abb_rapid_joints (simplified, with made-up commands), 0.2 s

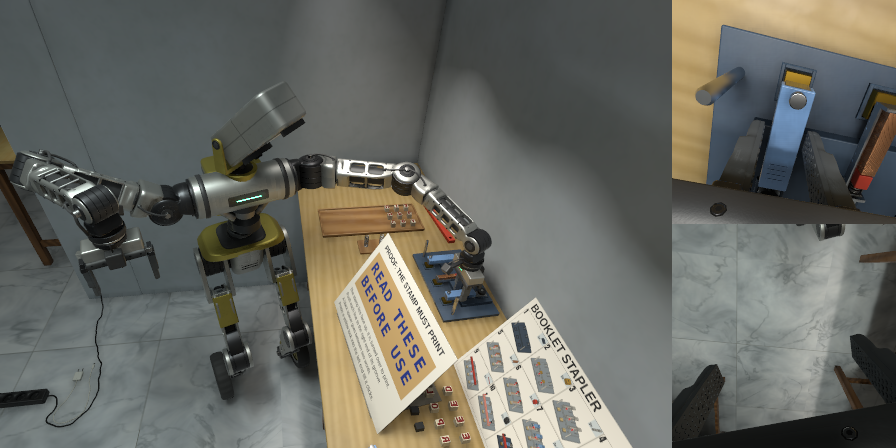R joints 3 124 20 111 130 -96 29, 318 -340 328, 0 0 -100, 0 100 0, 110. L joints 96 59 -116 52 106 -75 63, 490 536 53, 0 0 -100, -96 29 0, 34. Torso joints 367. Base. Camera 1077 -232 1009, -69 37 -63, 45 89 4
T_ROB_R: MoveAbsJ [2.6,123.9,20.3,111.3,130.1,-96.1,29.0], v10, fine, tool0;
T_ROB_R: g_MoveTo 110.0;
T_ROB_L: MoveAbsJ [95.8,59.4,-116.1,52.2,105.9,-75.3,63.4], v10, fine, tool0;
T_ROB_L: g_MoveTo 34.4;
Set_torso [367.1];
Set_base [0.0,0.0,0.0];

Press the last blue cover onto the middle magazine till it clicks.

T_ROB_L: MoveAbsJ [98.9,60.1,-116.9,53.3,105.4,-77.4,63.9], v100, fine, tool0;
